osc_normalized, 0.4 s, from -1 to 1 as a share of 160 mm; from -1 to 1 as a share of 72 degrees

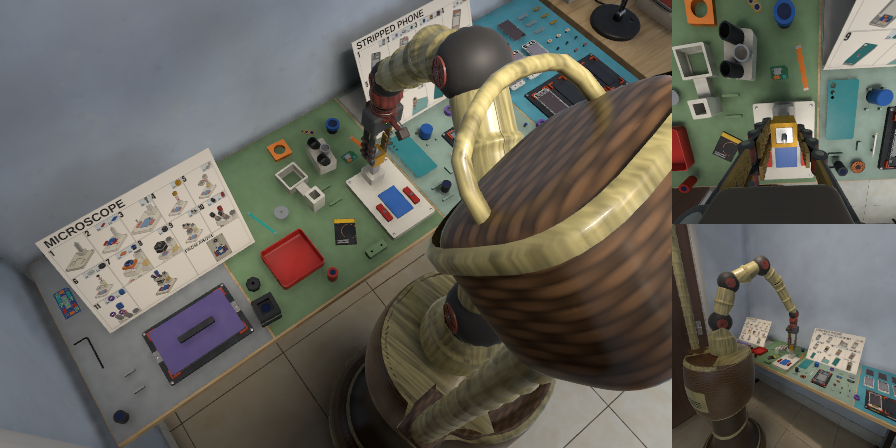R 494 -286 941, 0 0 -100, -19 -98 0, 37. Base. Camera 42 404 2092, 29 -35 -89, -73 -68 3

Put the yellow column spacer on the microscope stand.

[0.005, -0.004, -0.243, 0.000, 0.000, 0.000, 1.00, 0.000, 0.000, 0.000]
